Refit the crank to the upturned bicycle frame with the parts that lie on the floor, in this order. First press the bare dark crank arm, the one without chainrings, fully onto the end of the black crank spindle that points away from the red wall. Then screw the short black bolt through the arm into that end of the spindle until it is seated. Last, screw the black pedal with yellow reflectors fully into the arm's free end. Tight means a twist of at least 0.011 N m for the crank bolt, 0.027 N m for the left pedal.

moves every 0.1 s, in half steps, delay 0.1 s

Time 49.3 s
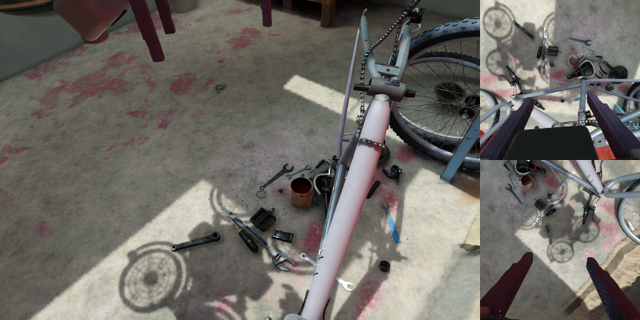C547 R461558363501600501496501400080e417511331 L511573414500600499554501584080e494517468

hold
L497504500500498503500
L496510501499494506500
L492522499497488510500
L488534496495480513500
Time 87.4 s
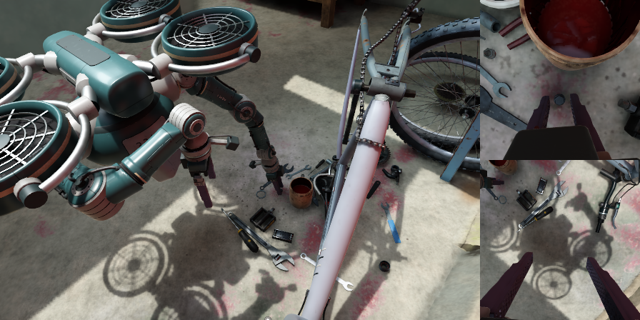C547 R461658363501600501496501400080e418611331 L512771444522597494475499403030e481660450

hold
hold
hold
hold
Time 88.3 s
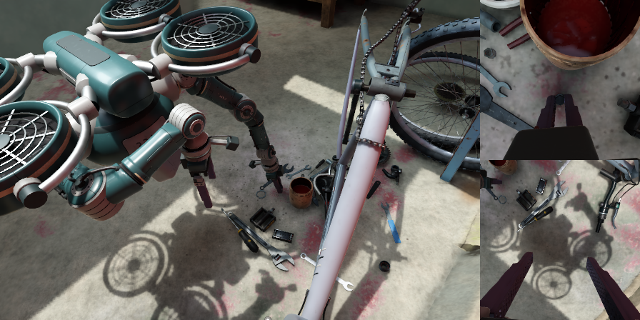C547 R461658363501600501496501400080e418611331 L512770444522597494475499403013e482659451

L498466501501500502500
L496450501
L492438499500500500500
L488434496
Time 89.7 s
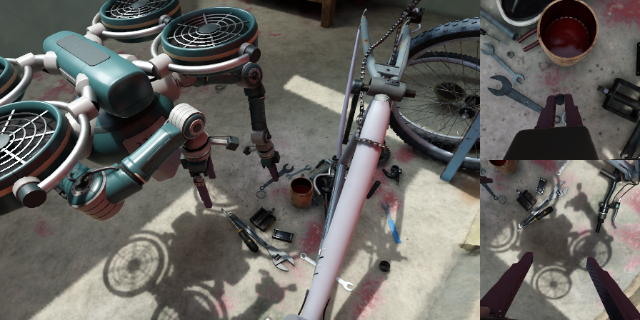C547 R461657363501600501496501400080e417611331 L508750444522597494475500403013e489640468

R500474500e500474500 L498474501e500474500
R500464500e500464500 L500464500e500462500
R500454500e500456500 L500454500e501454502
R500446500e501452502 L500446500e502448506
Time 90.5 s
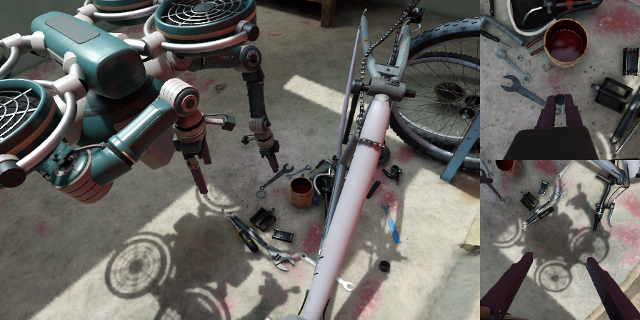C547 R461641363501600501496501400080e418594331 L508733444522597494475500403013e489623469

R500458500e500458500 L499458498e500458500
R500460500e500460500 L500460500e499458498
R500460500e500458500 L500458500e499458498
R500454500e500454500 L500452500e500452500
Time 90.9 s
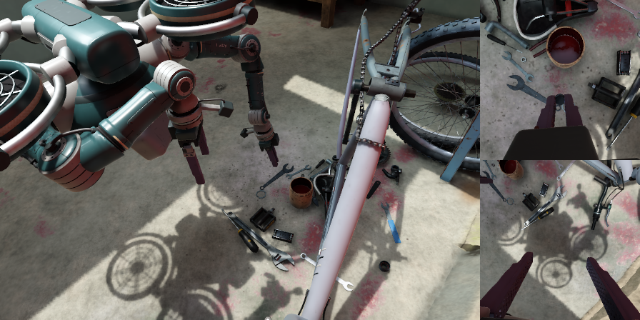C547 R461632363501600501496501400080e418585331 L508724444522597494475500403013e489614468

R500452500e500452500 L500452500e500452500
R500454500e500454500 L500456500e500454500
R500458500e500456500 L500458500e500458500
R500458500e500458500 L500458500e500458500
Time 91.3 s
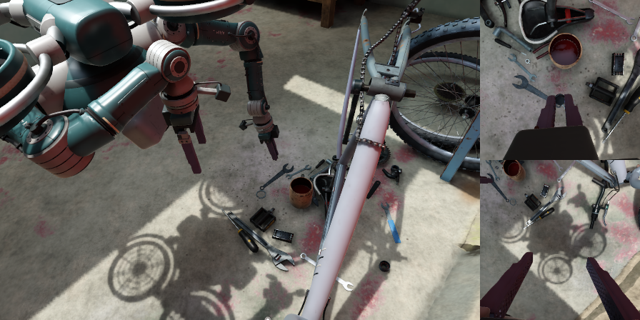C547 R461622363501600501496501400080e418575331 L508715444522597494475500403013e489604469

R500458500e500458500 L500458500e500458500
R500458500e500458500 L500458500e500458500
R500458500e500458500 L500458500e500458500
R500458500e500456500 L500456500e500456500
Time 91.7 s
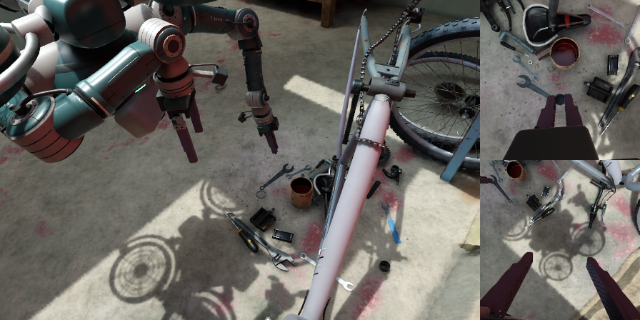C547 R461613363501600501496501400080e418566331 L508706444522597494475500403013e489595469

R500460500e499458498 L500460500e500458497
R500470500e499464498 L500470500e500466493
R500480500e499476498 L499480498e498478494
L500490500
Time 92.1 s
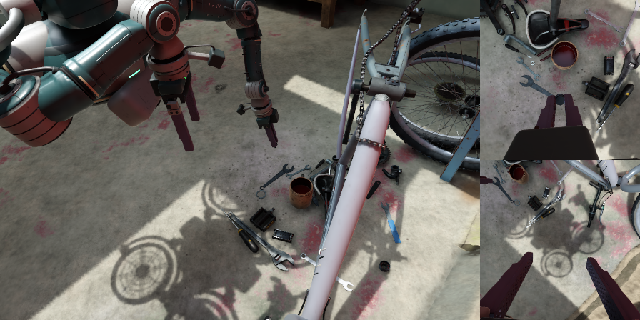C547 R461606363501600500496501400080e418559331 L508698444522597494475500403013e489588468

hold
hold
hold
R500498500
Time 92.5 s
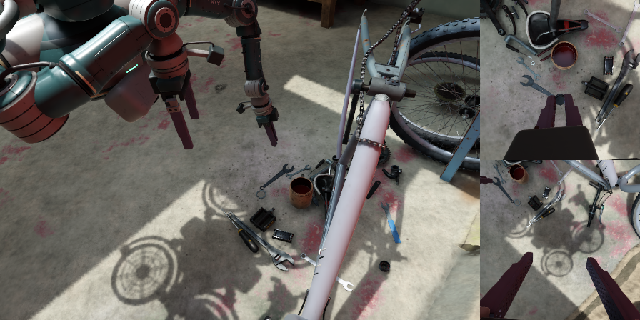C547 R461605363501600501496501400080e418559331 L508698444522597494475500403013e489588468

L502498499
L507492493498500497500
L513484484496498491500
L527468469493496483500
L542452455488494477500
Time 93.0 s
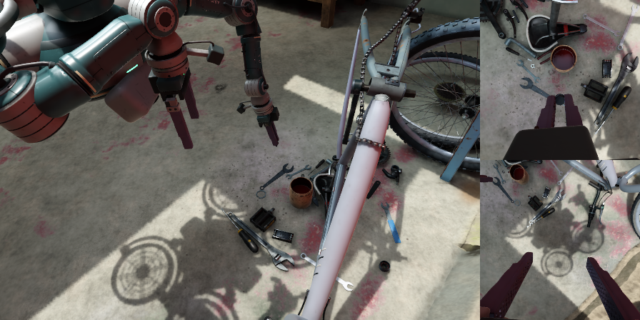C547 R461605363501600501496501400080e418559331 L510695441526596493476499403013e488587469

L549440445484492470500
L550432442481492467500
L547430445481492467500
L546428448480492465500
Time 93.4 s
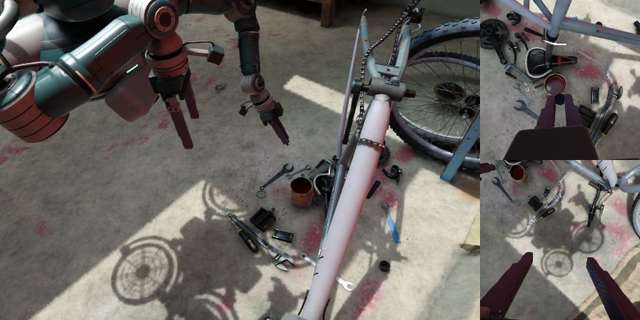C547 R461605363501600501496501400080e418559331 L520682430546587484480492402013e488584471

L541428451480490465500
L536428454480490468500
L533428457480492468500
L531428461480492468500
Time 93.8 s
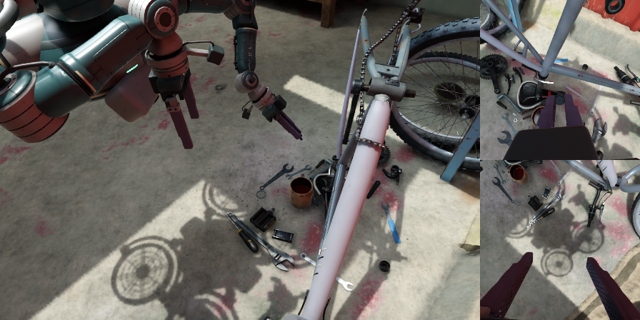C547 R461605363501600501496501400080e418559331 L528667420567571476484482403013e488584472

L528428463480492468500e504504492
L524426465478492466500
L523426467478492466500
L521426471478492469500
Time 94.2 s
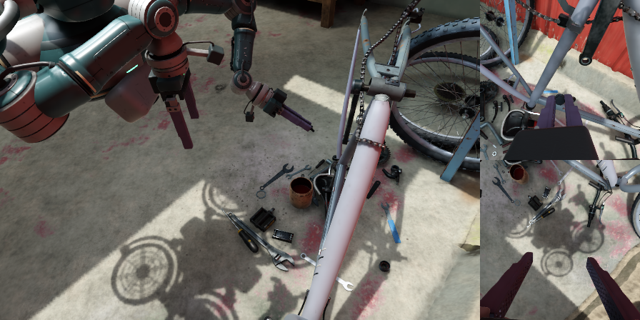C547 R461605363501600501496501400080e418559331 L534652412582549471484471406013e488585470

L517426473478492469500
L517424476477492467500
L514424478477494467500
L513424481476494470500
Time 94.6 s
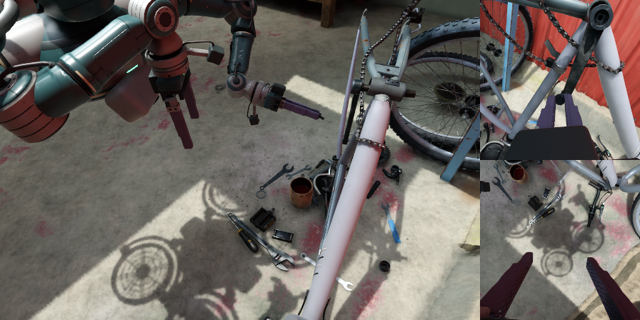C547 R461605363501600501496501400080e418559331 L537636407592524470482460410013e488588468

L512424482476492470500
L508424484476492470500e505512479
L506428488476494470500e506508481
L506434491479494473500
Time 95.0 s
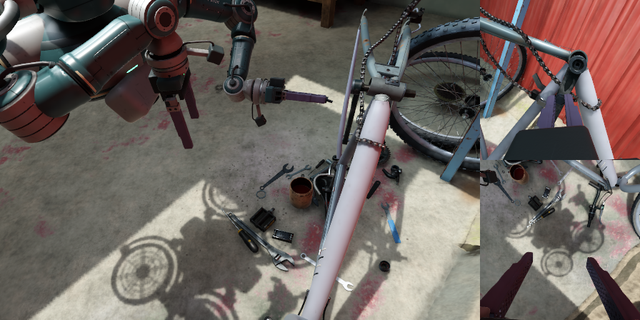C547 R461605363501600501496501400080e418559331 L539620403596499473477449417013e489590465

L503450493483496480500
L500468497489498488500
L499484498
L500496500499500498500
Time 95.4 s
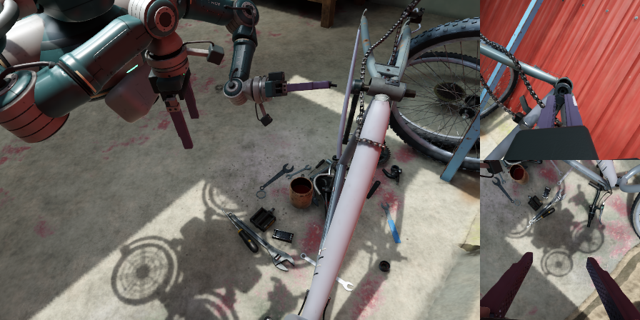C547 R461605363501600501496501400080e418559331 L540610402596484477472444422013e489591463

hold
hold
L505500497500500500500
L511500495
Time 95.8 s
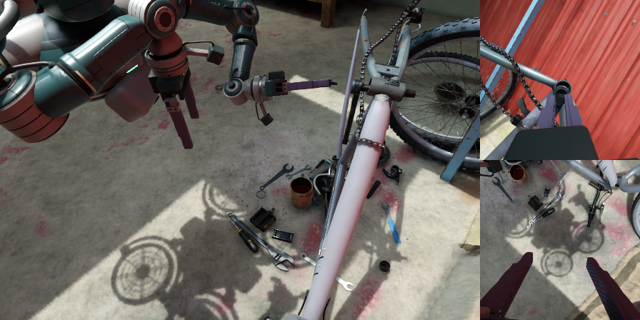C547 R461605363501600501496501400080e418559331 L540610402596484477472444422013e489591463

L520500490499500498500
L526502489
L526500489500502497500
L523500491
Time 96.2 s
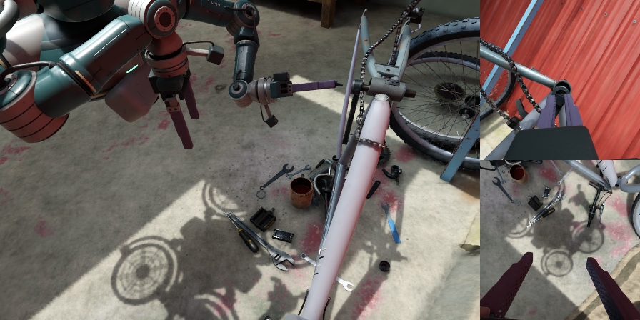C547 R461605363501600501496501400080e418559331 L544610400596483477471444423013e490592461

L519500492
L515502494
L511502495
L509500496
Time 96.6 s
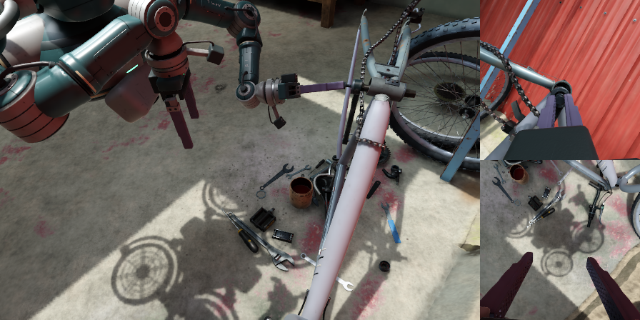C547 R461605363501600501496501400080e418559331 L548611398595482476470444423013e490592460

L508500497
L506500498
hold
hold
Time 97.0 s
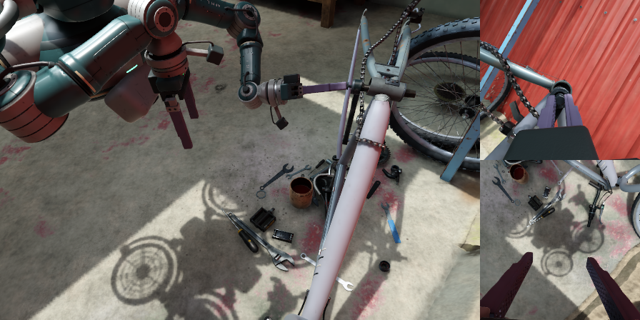C547 R461605363501600501496501400080e418559331 L549611398595482476470444423013e490592460

hold
L504500499529502489500
L503500498560502477500
L503500498575502471500
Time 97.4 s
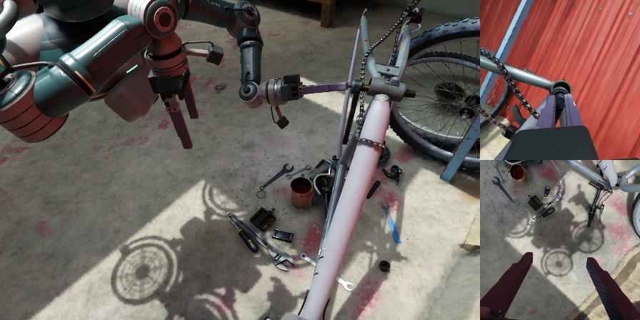C547 R461605363501600501496501400080e418559331 L549610398594480471466463414013e490591461

L503500498576502473500
L503500498576502473500e507472517
L503500498576502473500
L503500498576502473500
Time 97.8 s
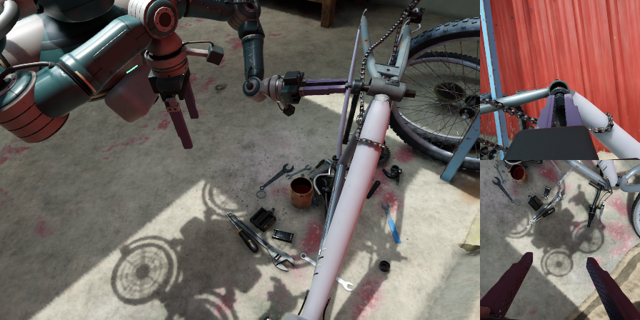C547 R461605363501600501496501400080e418559331 L549610398589481459462520410013e491586465

L503502498575502471500
L503502498575502471500
L503502498576502473500
L503502498576502473500
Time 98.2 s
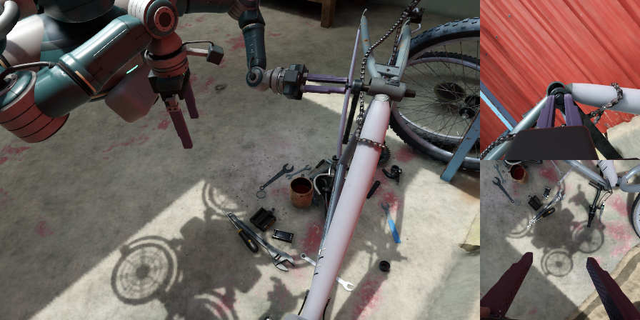C547 R461605363501600501496501400080e418559331 L549611398585488448470571436013e491581469

L503502498575502471500
L503502498578502472500
L503502498578502472500
L503502498575502471500
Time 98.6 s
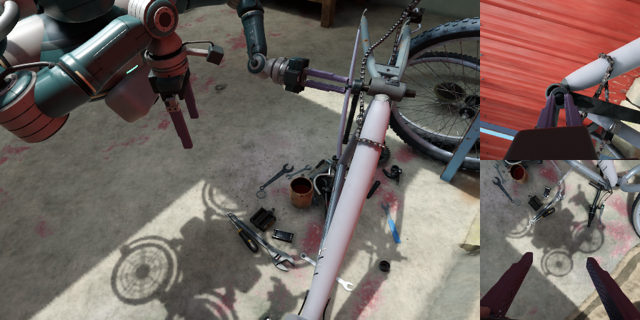C547 R461605363501600501496501400080e418559331 L549611398583501444487598484013e490575473

L503502498575502471500
L502502499575502471500
L502502499575502471500
L502502499575502471500
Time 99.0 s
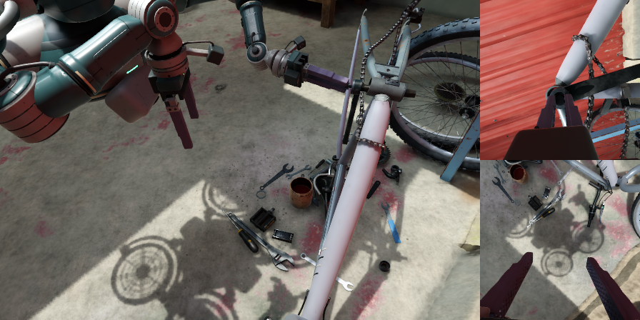C547 R461605363501600501496501400080e418559331 L549611398584514447508593537013e489572475

L502500499576502473500
L502500499575504474500
L502500499574504472500
L502500499575504471500
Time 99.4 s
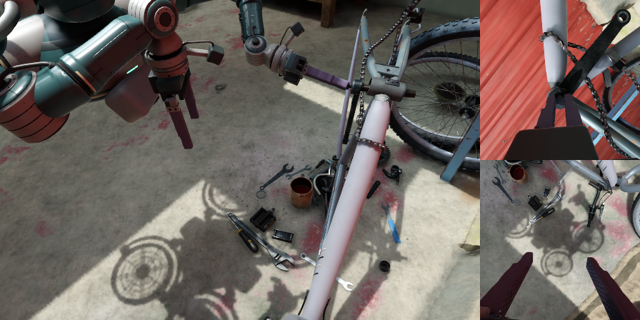C547 R461605363501600501496501400080e418559331 L549611398587524456524557579013e490572473

L502500499575504471500e516504474
L502500499575504471500
L502500499574504472500
L502500499574504472500
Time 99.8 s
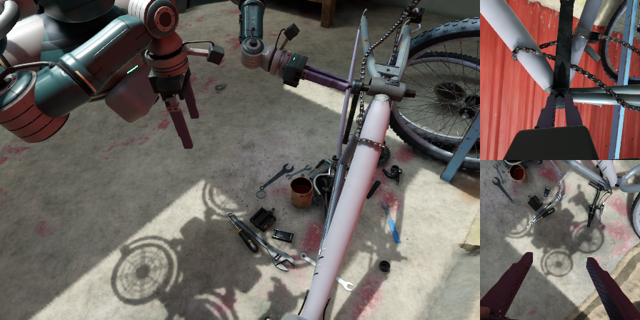C547 R461605363501600501496501400080e418559331 L549611398591527469532502595013e493573468

L502500499574504472500
L502500499574504472500
L502500499575504471500
L502500499575504471500
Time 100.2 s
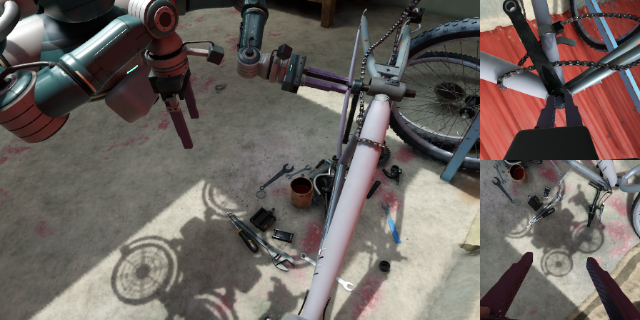C547 R461605363501600501496501400080e418559331 L550611398596521480528447580013e496576461

L502500499576502473500
L502500499576502473500e509508464
L502500499575502474500
L502500499575504474500
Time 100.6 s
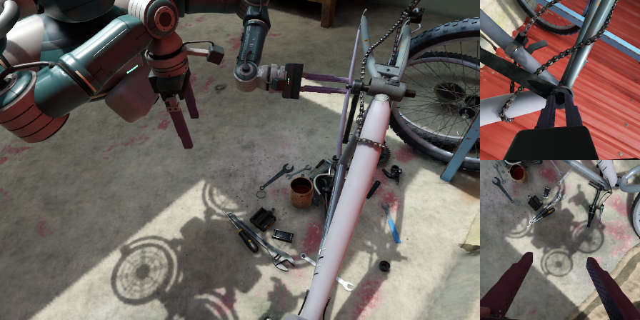C547 R461605363501600501496501400080e418559331 L550611398599510488514409539013e498578454

L502500499569504476510
L502500499543502484508
L502500499517500493500
hold
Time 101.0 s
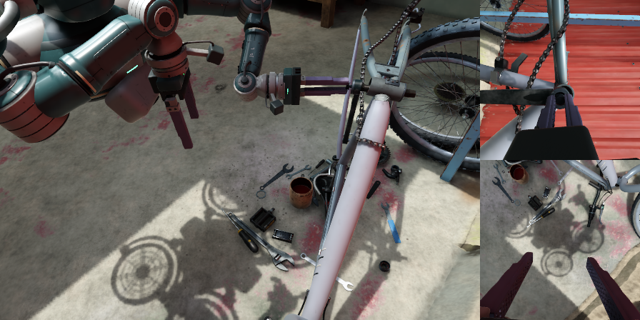C547 R461605363501600501496501400080e418559331 L550611398599502488502400507013e498579451

hold
hold
L498502501492500503500
L498502501456502507500
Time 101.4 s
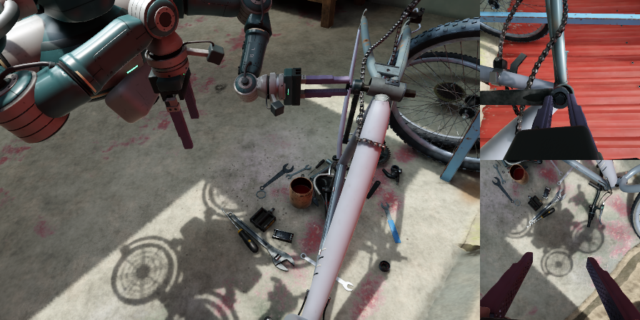C547 R461605363501600501496501400080e418559331 L550611398599502488503400508021e498579451

L500500500415504512500
L502500499394504514500e494504516
L500500500391504516500
L500500500390504517500
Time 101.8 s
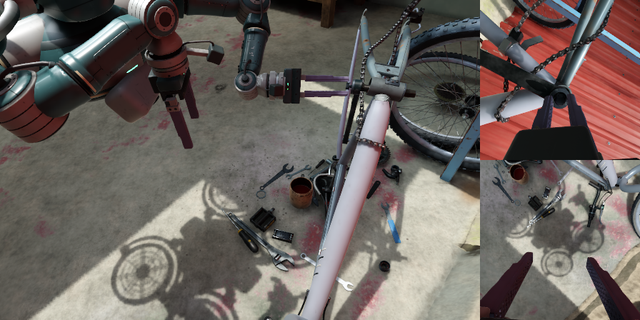C547 R461605363501600501496501400080e418558331 L550611398599502484513429569021e497581454

L500500500391504519500
L500500500390504522500
L500500500391504523500
L500500500391504523500
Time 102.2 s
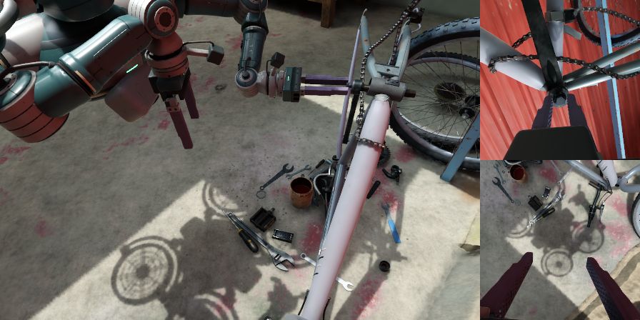C547 R461605363501600501496501400080e418559331 L550611398598503479521502598021e495582459

L500500500391502523500
L500500500391502526500
L500500500392504528500e496498512
L500500500392504528500
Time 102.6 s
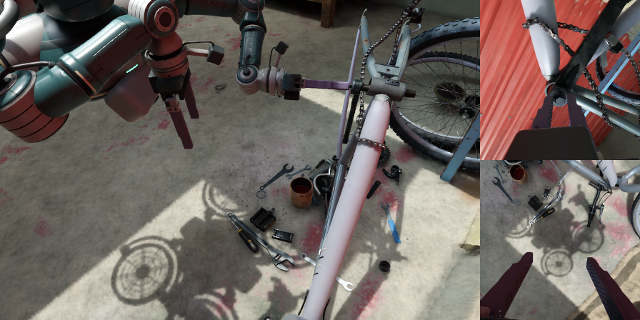C547 R461605363501600501496501400080e418559331 L550611398597503475515573566021e494583462

L500500500393502529500
L500500500393502532500
L500500500393504532500
L500500500393504532500
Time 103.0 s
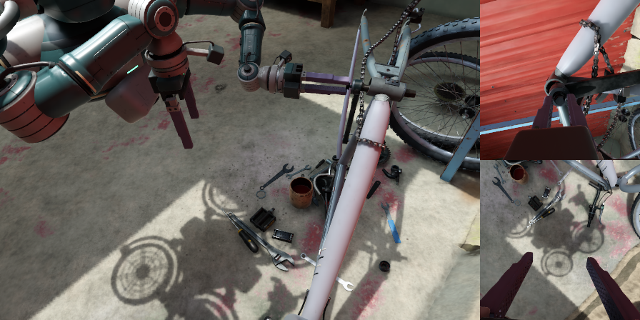C547 R461605363501600501496501400080e418559331 L550611397595503470495600495021e492583465

L500500500394504534500
L500500500396504537500
L500500500396502537500e497494510
L500500500395500538500
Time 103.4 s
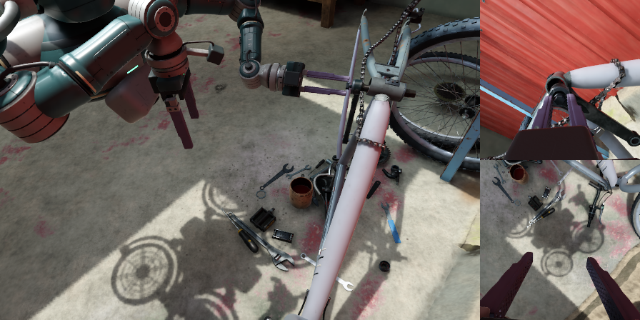C547 R461605363501600501496501400080e418559331 L550611398594503465472565429021e491583467

L500500500396498537500
L500502500396498540500
L500500500396498540500
L500500500397496539500
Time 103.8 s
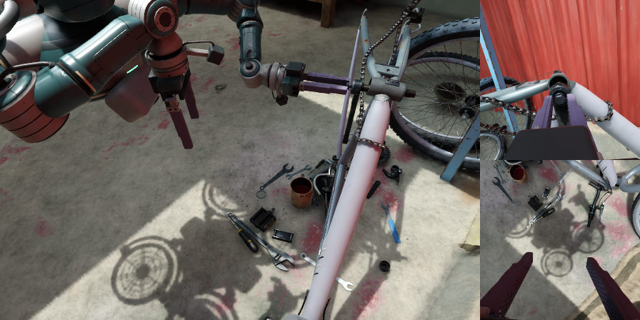C547 R461605363501600501496501400080e418559331 L550611398593503465465490407021e490584468

L499500498402496535479
L500500500437498522500
L500500500475500510500
hold
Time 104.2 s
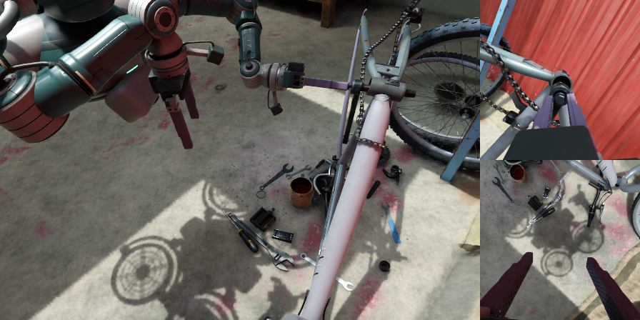C547 R461605363501600501496501400080e418559331 L550611397594503465472443422014e489585469

hold
hold
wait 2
L500500500546502482500e507490495
L500500500590502465500
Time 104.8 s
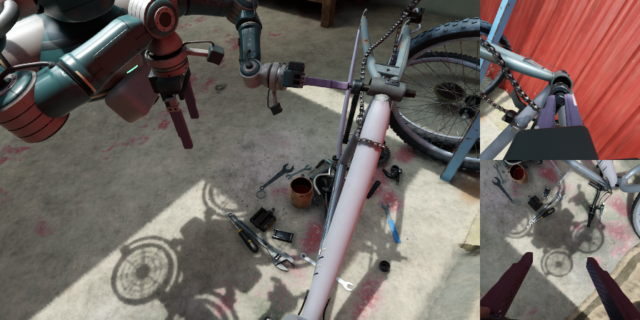C547 R461605363501600501496501400080e418559331 L550611397593503465470455416013e490585468

L500500500610504458500
L500500500613504459500
L500500500613504459500
L500500500612504457500
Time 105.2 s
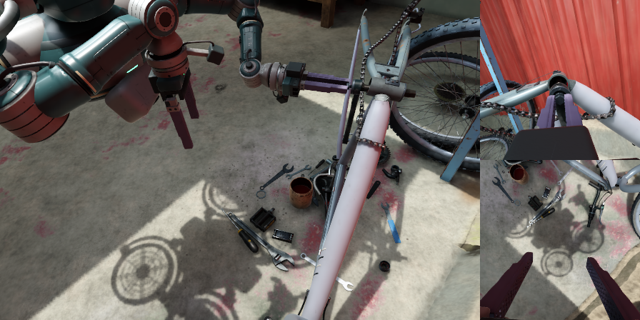C547 R461605363501600501496501400080e418559331 L550611398593504465466538414013e491583468

L499500498612504457500
L500500497612504457500
L500500497613504459500
L500500497613504459500e507492493
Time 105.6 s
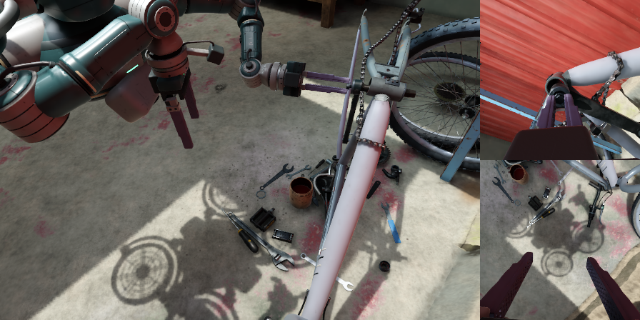C547 R461605363501600501496501400080e418559331 L550611398593504465486595473013e491582467

L500500497612504457500
L500502497614504456500
L499502498615504458500
L499502498613504459500
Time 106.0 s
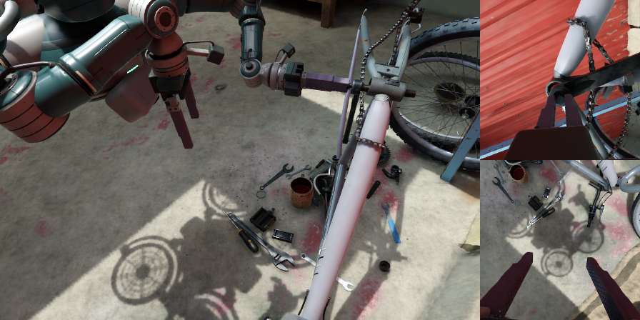C547 R461605363501600501496501400080e418559331 L550611398594503465516584551013e492581466

L499502498611504460500
L499502498613504459500
L499502498615504458500e505492494
L500504500615504458500
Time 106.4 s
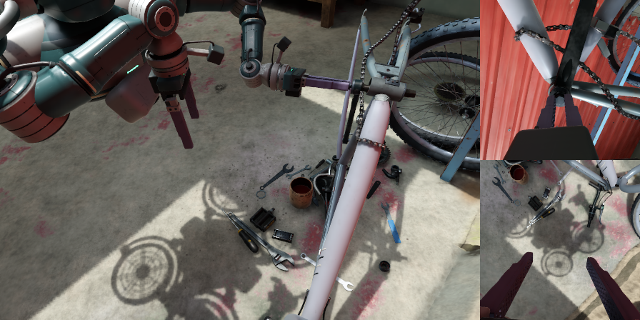C547 R461605363501600501496501400080e418559331 L550610397594503465534514593013e493580466

L500504500613504459500
L500504500613504459500
L500502500613504459500
L500502500613504459500
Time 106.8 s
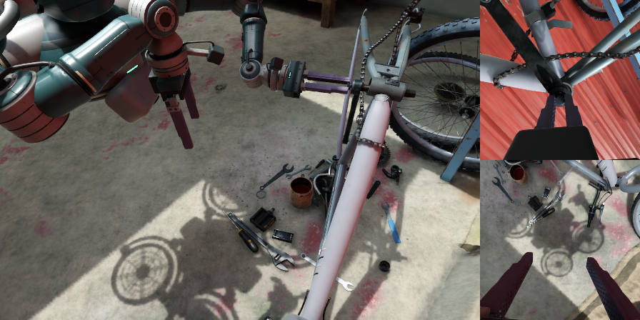C547 R461605363501600501496501400080e418559331 L550610397594502465527433569013e494579465

L500502500613502459500e505492494
L501502502607502461510
L501502502569502476508
hold
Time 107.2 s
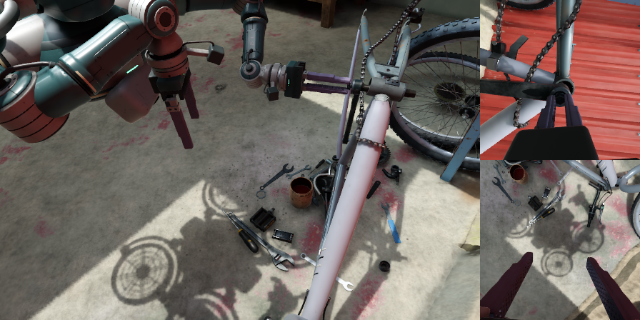C547 R461605363501600501496501400080e418559331 L550611397594503465506400508016e494577464

hold
L500498500492500503500
L500500500454498515500
L500500500413496533500
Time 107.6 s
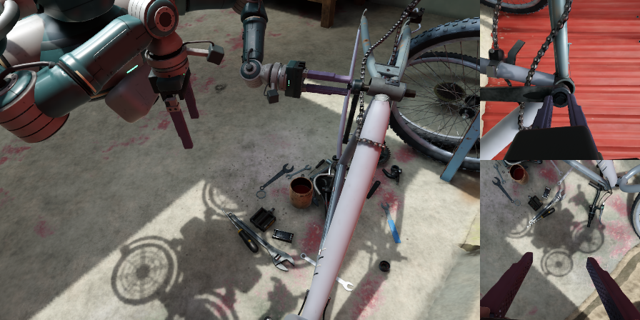C547 R461605363501600501496501400080e418559331 L550611397594503465510402518021e494578464

L499500498391496541500
L500500500387496541500e498504501
L500500500387498541500
L500500500387498541500
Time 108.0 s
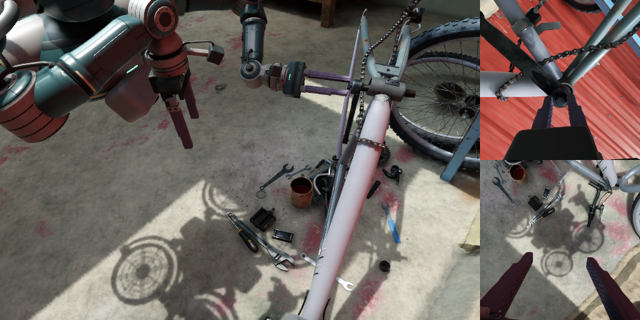C547 R461605363501600501496501400080e418559331 L550611397594503465532451581021e494579465

L500500500385496542500
L500500500387496541500
L500500500387496541500
L500500500387496541500
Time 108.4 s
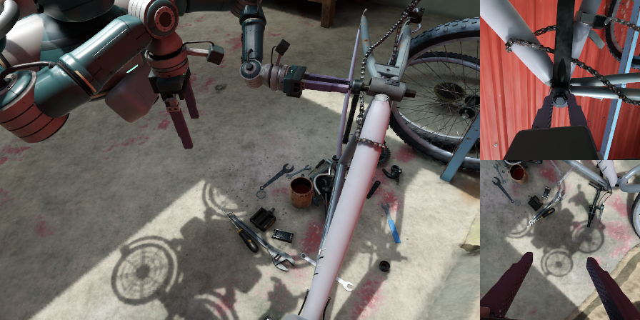C547 R461605363501600501496501400080e418559331 L550611397594503465532536588021e493580466

L500500500390496542500e500500500
L500500500388496543500
L500500500385496542500
L500502500387496541500
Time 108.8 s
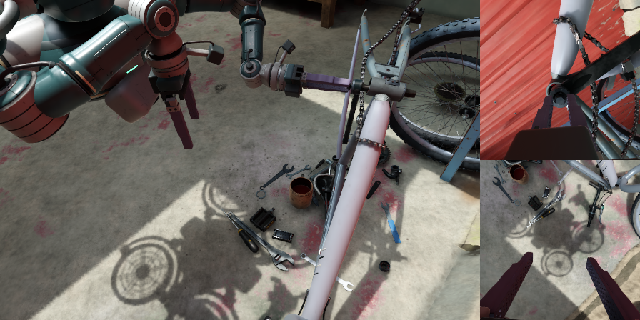C547 R461605363501600501496501400080e418559331 L550611397594503465508595531021e492581466

L500500500387496541500
L500500500387496541500
L500500500387498541500
L500500500387498541500
